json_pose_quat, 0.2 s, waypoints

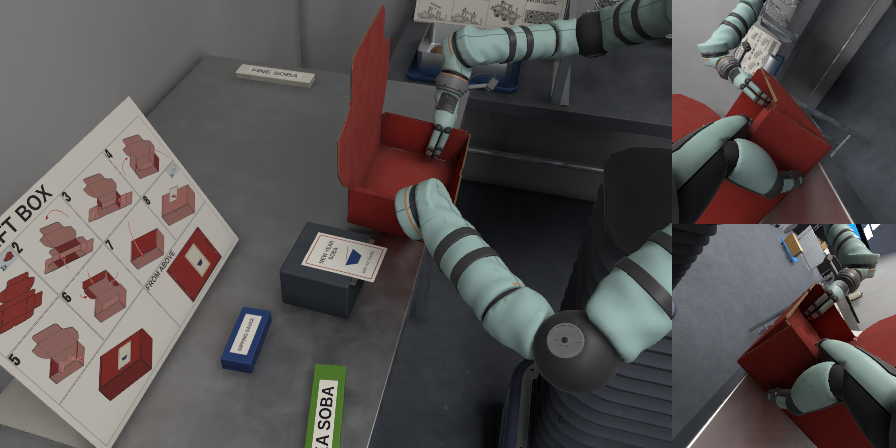R 485 -167 822, 20 5 -98, 0 100 5, 7, tips 14 34 104, 17 53 105, 4 54 104. L 475 80 821, 21 -16 -96, -2 99 -17, 5, tips 13 -28 104, 18 -44 105, 4 -46 105. Base. Camera 366 887 1556, 22 -71 -67, -96 -29 -1
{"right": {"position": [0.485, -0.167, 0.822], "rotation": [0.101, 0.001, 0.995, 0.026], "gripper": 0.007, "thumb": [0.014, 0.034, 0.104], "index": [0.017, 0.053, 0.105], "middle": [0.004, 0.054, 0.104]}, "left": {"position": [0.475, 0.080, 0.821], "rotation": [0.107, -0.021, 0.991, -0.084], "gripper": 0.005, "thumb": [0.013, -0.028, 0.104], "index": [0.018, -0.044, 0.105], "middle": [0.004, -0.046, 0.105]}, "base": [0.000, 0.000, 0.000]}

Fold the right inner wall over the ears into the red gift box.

{"right": {"position": [0.485, -0.167, 0.814], "rotation": [0.101, 0.000, 0.994, 0.030], "gripper": 0.000, "thumb": [0.014, 0.046, 0.100], "index": [0.017, 0.050, 0.104], "middle": [0.004, 0.053, 0.104]}, "left": {"position": [0.475, 0.080, 0.813], "rotation": [0.106, -0.020, 0.990, -0.086], "gripper": 0.000, "thumb": [0.014, -0.040, 0.100], "index": [0.017, -0.035, 0.101], "middle": [0.004, -0.043, 0.104]}}
